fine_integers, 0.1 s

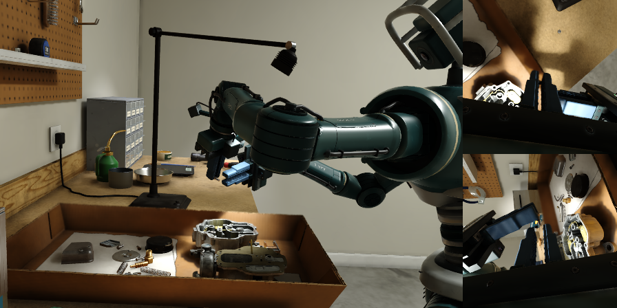R 415 309 159, 6 98 -21, 21 -22 -95, 12. L 440 334 170, 42 -21 -88, -6 -98 21, 6. Camera -231 1007 368, 67 -73 -16, -73 -68 6
41487,30862,15908,-17811,-1451,-2070,1222,44033,33416,16987,28554,-190,6344,619

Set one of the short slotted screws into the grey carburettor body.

41592,32133,15638,-17807,-1441,-2082,1222,44019,33412,17054,28549,-191,6353,407
